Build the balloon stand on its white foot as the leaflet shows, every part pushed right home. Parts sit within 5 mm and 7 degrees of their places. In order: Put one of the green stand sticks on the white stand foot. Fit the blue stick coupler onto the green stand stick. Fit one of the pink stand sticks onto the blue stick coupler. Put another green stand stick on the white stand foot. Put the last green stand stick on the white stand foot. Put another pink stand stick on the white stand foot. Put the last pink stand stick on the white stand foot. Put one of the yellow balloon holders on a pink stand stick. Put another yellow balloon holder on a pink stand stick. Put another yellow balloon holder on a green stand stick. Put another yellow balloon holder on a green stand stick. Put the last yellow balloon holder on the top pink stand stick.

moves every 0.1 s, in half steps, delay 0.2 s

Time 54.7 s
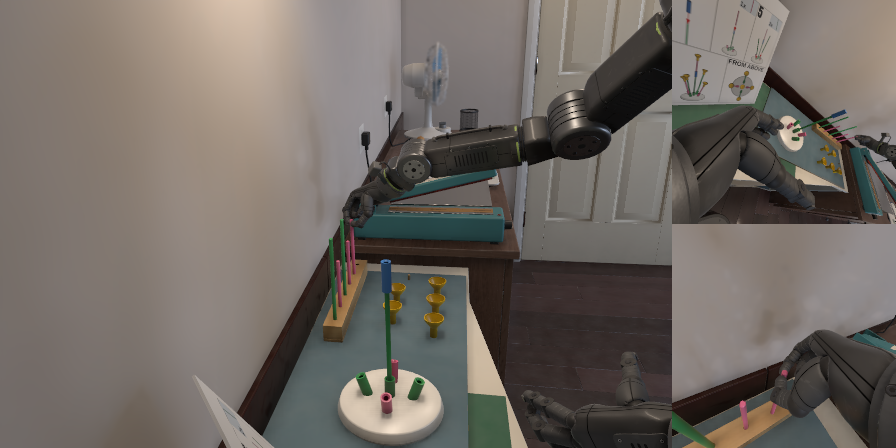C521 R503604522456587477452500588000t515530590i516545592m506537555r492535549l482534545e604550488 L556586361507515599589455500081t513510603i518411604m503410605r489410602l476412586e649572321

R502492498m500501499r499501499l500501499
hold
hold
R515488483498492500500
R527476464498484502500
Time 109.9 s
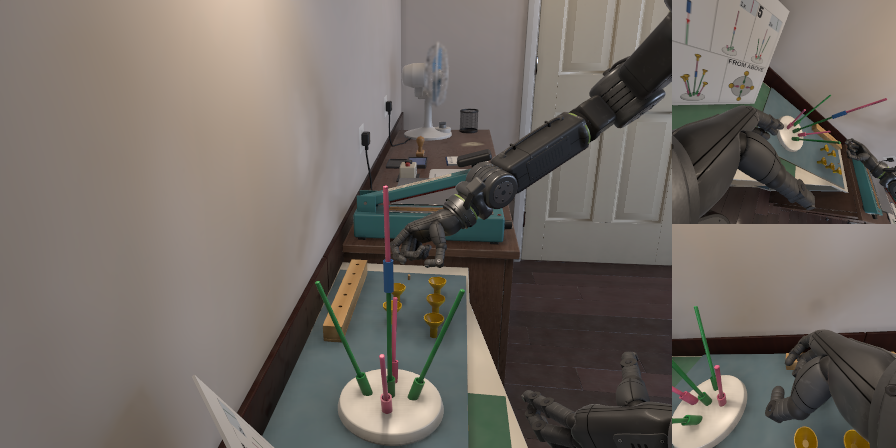C521 R531603467468570436411501546019t513517590i514562592m506537562r491534555l482534549e629540501 L556586361507515599589455500081t513510603i518411604m503410605r489410602l476412586e649572321

R545506609509532493500
R545522605510532495500
R546544597510530495500
R547562586508528495500
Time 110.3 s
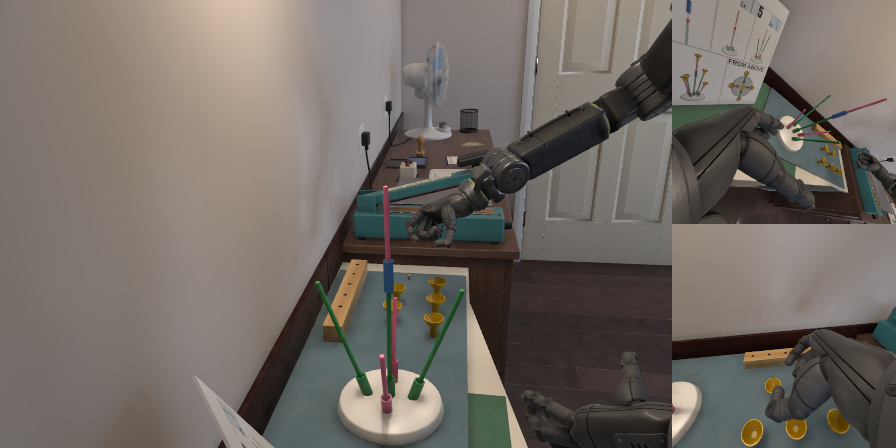C521 R539604490460575448422502563019t513517590i514562592m506537562r491534555l482534549e642538500 L556586361507515599589455500081t513510603i518411604m503410605r489410602l476412586e649572321

R546580574507526493500
R545590562508524495500
R542594551506520496500
R537592539506516496500
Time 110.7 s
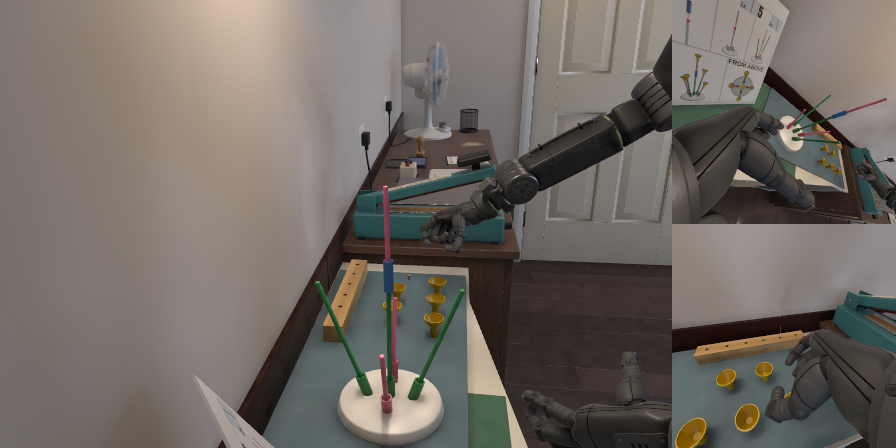C521 R546615503455578457432501573019t513517590i514562592m506537562r491534555l482534549e645542497 L556586361507515599589455500081t513510603i518411604m503410605r489410602l476412586e649572321

R531580530506512496500
R524562520504510498500
R515538513
R508518505
